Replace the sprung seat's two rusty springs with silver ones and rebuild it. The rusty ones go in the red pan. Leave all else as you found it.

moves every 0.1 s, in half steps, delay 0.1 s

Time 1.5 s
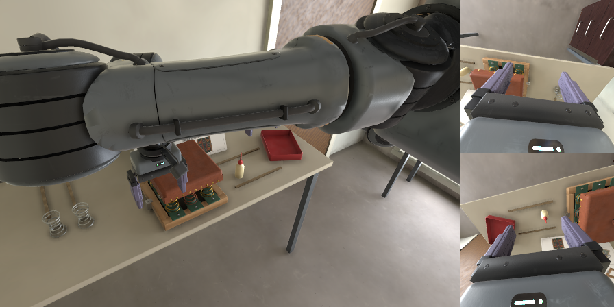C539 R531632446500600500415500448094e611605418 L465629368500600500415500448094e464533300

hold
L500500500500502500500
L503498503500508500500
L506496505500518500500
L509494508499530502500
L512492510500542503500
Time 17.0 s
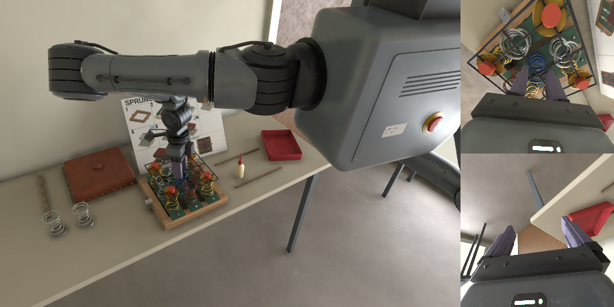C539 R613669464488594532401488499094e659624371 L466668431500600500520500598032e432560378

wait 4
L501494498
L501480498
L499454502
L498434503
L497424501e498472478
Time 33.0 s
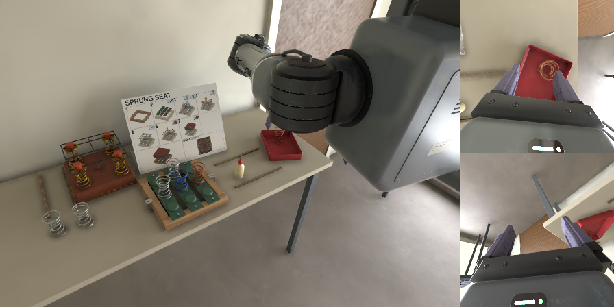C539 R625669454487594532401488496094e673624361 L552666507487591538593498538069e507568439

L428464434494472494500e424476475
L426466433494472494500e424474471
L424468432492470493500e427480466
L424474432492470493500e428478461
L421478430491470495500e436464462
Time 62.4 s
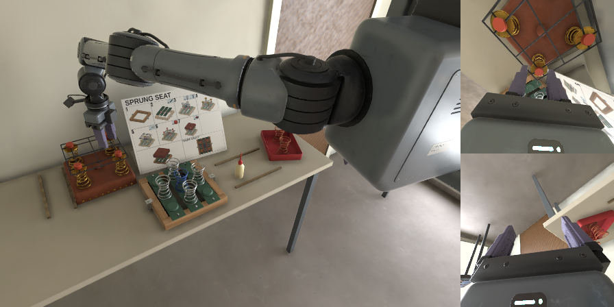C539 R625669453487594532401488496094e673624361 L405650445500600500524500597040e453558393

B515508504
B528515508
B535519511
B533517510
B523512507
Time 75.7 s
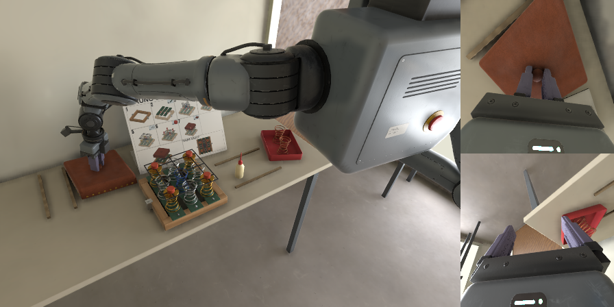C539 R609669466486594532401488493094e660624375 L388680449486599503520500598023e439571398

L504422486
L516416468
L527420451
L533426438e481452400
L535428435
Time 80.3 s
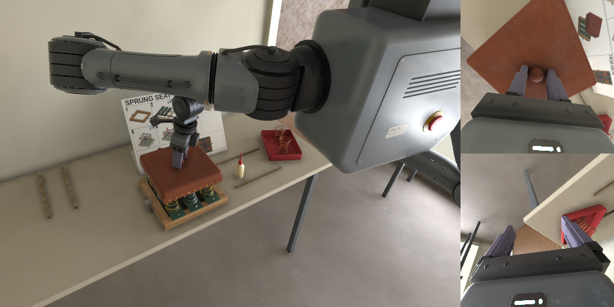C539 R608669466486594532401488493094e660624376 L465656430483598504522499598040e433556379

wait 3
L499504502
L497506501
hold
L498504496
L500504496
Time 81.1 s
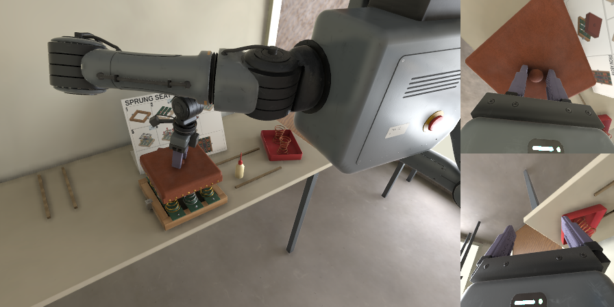C539 R608669466486594532401488493094e660624376 L465656430483598505522499598040e433556378

L503502495
L506502499
L506502502
L504502505
L500502507
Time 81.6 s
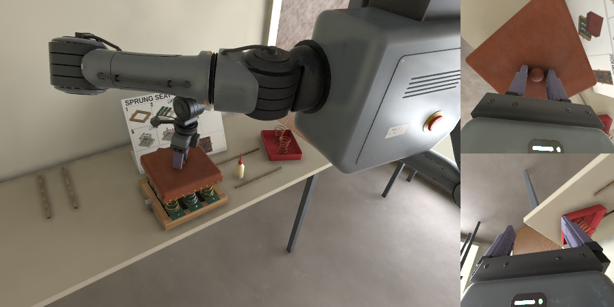C539 R608669466486594532401488493094e660624376 L466656430483598504522499598040e433557379

L497500505
L493500503
L494500498
hold
L501498498
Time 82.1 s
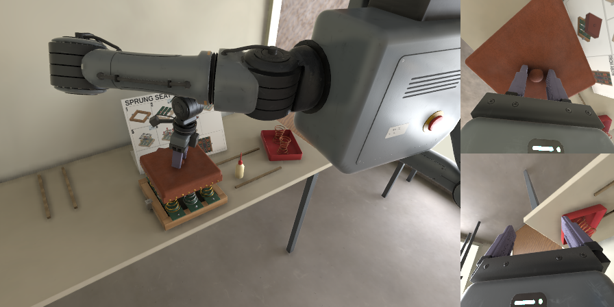C539 R608669466486594532401488493094e660624376 L465656431483598504522499598040e433557379

L503496499
L503496499
hold
hold
L500484500
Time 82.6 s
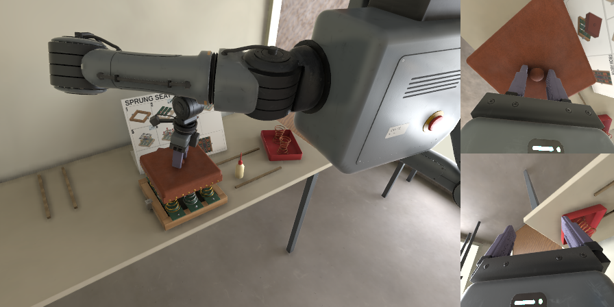C539 R608669466486594532401488493094e660624376 L465656430483598504522499598040e433556379

L500466500500500500540
L502450497500500500540e499474490
L508436491500500500540e500460488
L515424481500500500540e503446485
L521422475500500500540e505444484
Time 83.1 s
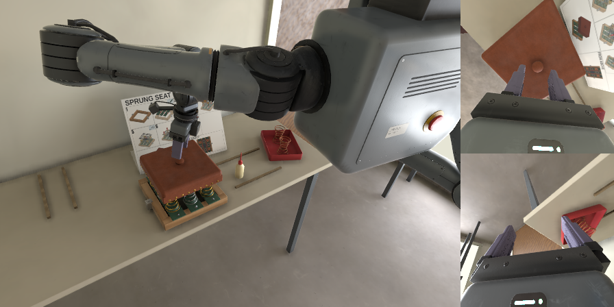C539 R608669466486594532401488493094e660624375 L467640428483598505522499598062e433547375

L517440478500500500532e505454484
L511462483e505468489
L507482493
hold
L500500500
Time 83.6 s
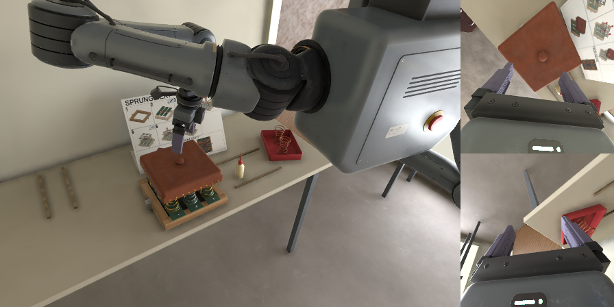C539 R608669466486594532401488493094e659624375 L470631425483598505522499598094e434540373

hold
hold
hold
hold
hold
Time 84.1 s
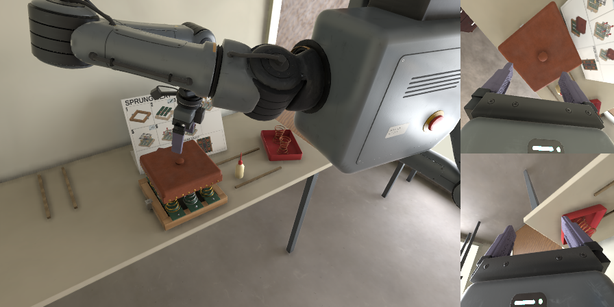C539 R608669466486594532401488493094e659624375 L470631425483598505522499598094e434540373

hold
hold
hold
hold
hold
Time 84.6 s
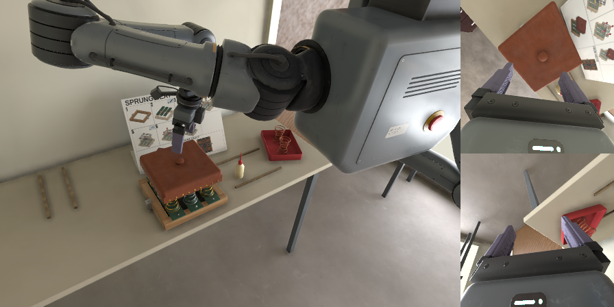C539 R608669466486594532401488493094e659624375 L470631425483598505522499598094e434540373

done
